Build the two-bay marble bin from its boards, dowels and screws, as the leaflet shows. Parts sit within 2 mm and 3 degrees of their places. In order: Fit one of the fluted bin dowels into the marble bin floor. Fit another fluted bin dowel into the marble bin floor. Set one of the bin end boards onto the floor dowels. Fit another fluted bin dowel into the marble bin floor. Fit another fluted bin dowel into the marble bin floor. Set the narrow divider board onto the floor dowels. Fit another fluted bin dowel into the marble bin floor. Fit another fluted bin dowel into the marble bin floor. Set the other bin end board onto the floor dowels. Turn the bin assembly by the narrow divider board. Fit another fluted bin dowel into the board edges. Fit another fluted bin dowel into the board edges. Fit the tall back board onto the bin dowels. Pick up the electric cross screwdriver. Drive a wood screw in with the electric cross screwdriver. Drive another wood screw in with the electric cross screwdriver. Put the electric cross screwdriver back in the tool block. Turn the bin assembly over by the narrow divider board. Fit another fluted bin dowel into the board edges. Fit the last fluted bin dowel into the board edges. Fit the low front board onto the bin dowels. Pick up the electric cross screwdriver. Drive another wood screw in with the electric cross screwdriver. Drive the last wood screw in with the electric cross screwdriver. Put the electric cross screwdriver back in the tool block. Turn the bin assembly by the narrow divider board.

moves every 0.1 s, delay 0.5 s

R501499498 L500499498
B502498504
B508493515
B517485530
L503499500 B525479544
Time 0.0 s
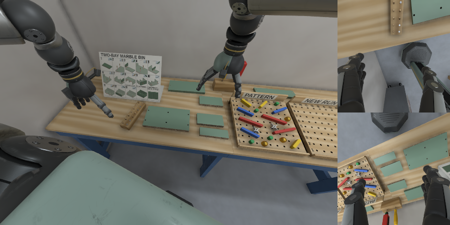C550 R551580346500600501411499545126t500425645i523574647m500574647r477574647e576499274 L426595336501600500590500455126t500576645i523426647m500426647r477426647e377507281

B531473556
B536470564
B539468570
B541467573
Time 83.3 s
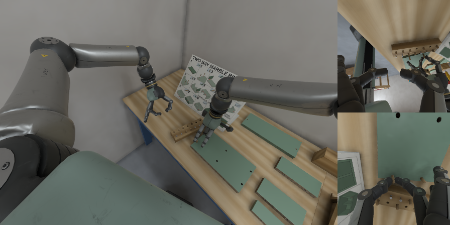C550 R555647337500600500434500425003t500488645i523590639m500509647r477590639e594542284 L495628354537577448591479535024t500522629i523398629m500480631r477397629e416544340

Ri500498501r500498501
hold
Ri500498501m500491497r500498501
hold
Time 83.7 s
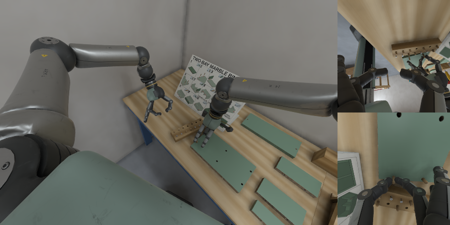C550 R555647337500600500434500425003t500488645i523590639m500509647r477590639e594542284 L495628354537577448591479535024t500522629i523398629m500480631r477397629e416544340

Rt500504499m500493498
R500499499500501501500t500501500i500501500m500498499r500501500
Rt500499500m500500499
Rm500501500
R500499499500499500500t500499499
R500495498t500499500m500501500
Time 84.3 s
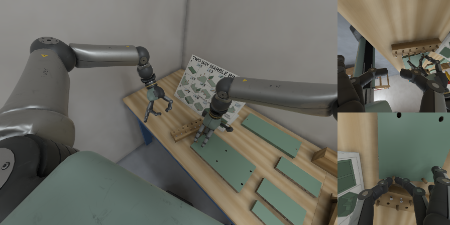C550 R555647337500600500434500425003t500488645i523587640m500509647r477587640e594542284 L495628354537577448591479535024t500522629i523398629m500480631r477397629e416544340

R500490497t500497499m500503499
R498489495t500494500i500505497m500506499r500505497
R496491493t500495500i500509493r500509493
R494494492t500497500i500509493m500504500r500509493
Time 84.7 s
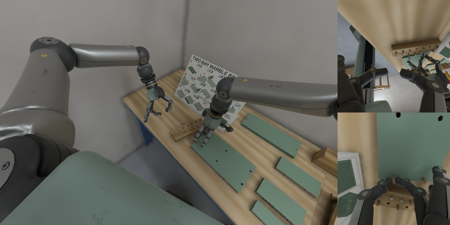C550 R555647337499600500433499425006t500487645i523588640m500511648r477588640e594542284 L495628354537577448591479535024t500522629i523398629m500480631r477397629e416544340

R494497493i500508493m500501500r500508493
R496499495i500509492r500509492
R498500497
R500502498
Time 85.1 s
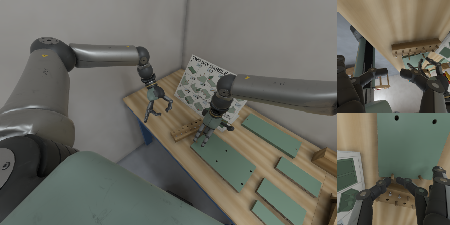C550 R553643336499600500434500425014t500483645i523593637m500515647r477593637e595540283 L495628354537577448591479535024t500522629i523398629m500480631r477397629e416544340

R501504499i500507494r500507494
R500504499i500504496r500504496
R500505498i500504496r500504496
R500507498500500500500i500501499r500501499
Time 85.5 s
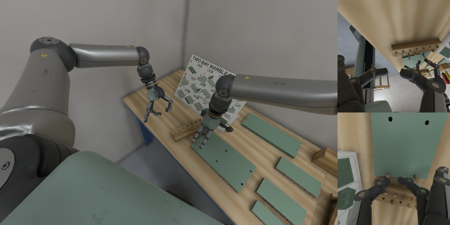C550 R552643334499600500434500425016t500482645i523598633m500516647r477598633e595539283 L495628354537577448591479535024t500522629i523398629m500480631r477397629e416544340

R500508498
R500509498
R500510498
R499510497t500498502
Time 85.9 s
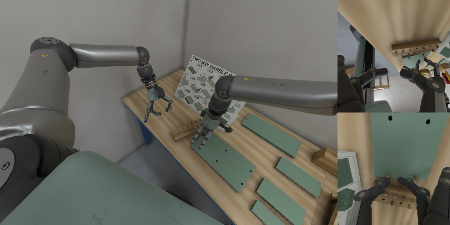C550 R552644335500600500433500425016t500483644i523602630m500516647r477602630e595540284 L495628354537577448591479535024t500522629i523398629m500480631r477397629e416544340

R499511497t500497503
Rt500496503
hold
R499510496t500494503
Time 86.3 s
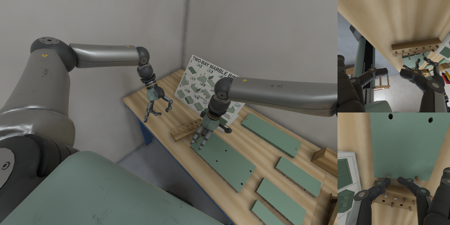C550 R552645335500600501433501426014t500484643i523603629m500516647r477603629e595541284 L495628354537577448591479535024t500522629i523398629m500480631r477397629e416544341

hold
R499509496t500493504
R499501497
R499492497t500493504
R500480498t500494503
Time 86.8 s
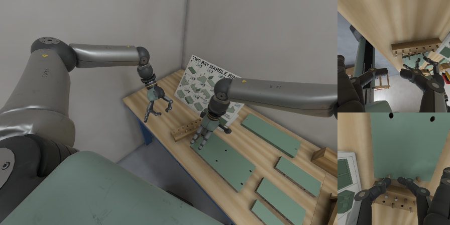C550 R552646335501600502433502426014t500485644i523603629m500516647r477603629e595542285 L495628354537577448591479534024t500522629i523398629m500480631r477397629e416544341

R501470498t500500499
R501473497t500503498
R500484498
R501493499
hold
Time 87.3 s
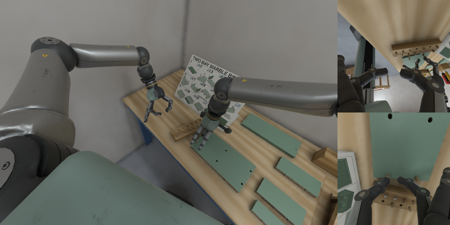C550 R552643334500600500433500425019t500480647i523603629m500516647r477603629e595539283 L495628354537577448591479535024t500522629i523398629m500480631r477397629e416544340

hold
hold
B500499499
B497492493
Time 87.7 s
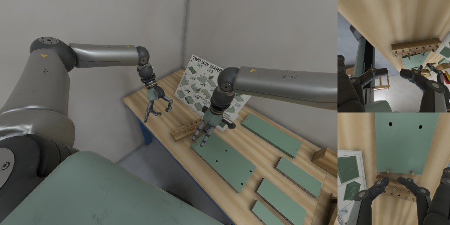C550 R552634334499600500434500425017t500481646i523603629m500516647r477603629e596535282 L495628354537577448591479534024t500522629i523398629m500480631r477397629e416544340

B492478482
B487463469
B483453460
B481448456
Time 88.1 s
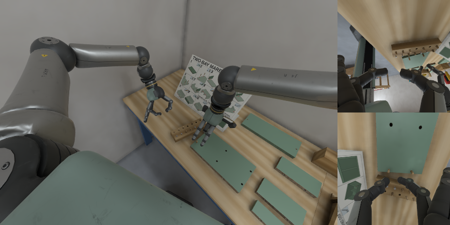C550 R552634334499600500434500425017t500482645i523603629m500516647r477603629e596535282 L495628354537577448591479535024t500522629i523398629m500480631r477397629e416544340

B481450458
B484458463
B488469472
B494484485
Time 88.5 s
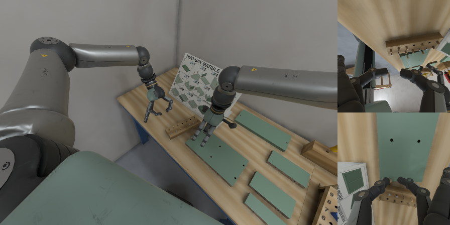C551 R553634333500600500434500425017t500482645i523603629m500516647r477603629e599535280 L497629353538576448591479535024t500522629i523398629m500480631r477397629e418544338

hold
hold
hold
hold
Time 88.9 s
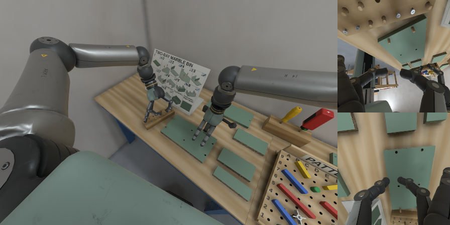C550 R551634335499600500434500425017t500482645i523603629m500516647r477603629e596535281 L494628354537577448592479534024t500522629i523398629m500480631r477397629e416544341

hold
hold
hold
hold
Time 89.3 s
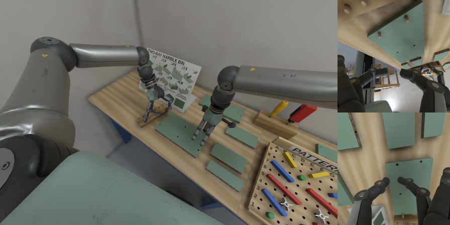C551 R552635334499600500434500425017t500482645i523603629m500516647r477603629e596535282 L495629354537577448591479535024t500522629i523398629m500480631r477397629e416544340

hold
hold
Lt500502503i500501502m500497503r500502502
Lt500515513i500509507m500485512r500509507
